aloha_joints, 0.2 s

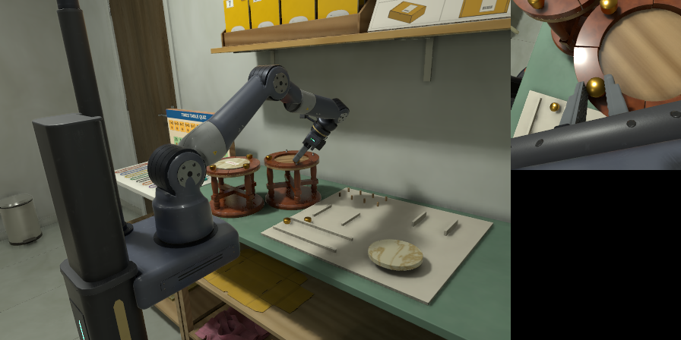R joints 3 66 41 33 96 -125, 625 94 203, -31 56 -77, 87 49 0, 25. Torso joints 574. Base. Camera -372 -746 583, 65 70 -31, 72 -69 -7
[0.050, 1.159, 0.709, 0.579, 1.671, -2.189, 0.23, 0.574, 0.000, 0.000, 0.000]

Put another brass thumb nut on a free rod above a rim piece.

[0.050, 1.158, 0.709, 0.578, 1.672, -2.188, 0.34, 0.574, 0.000, 0.000, 0.000]
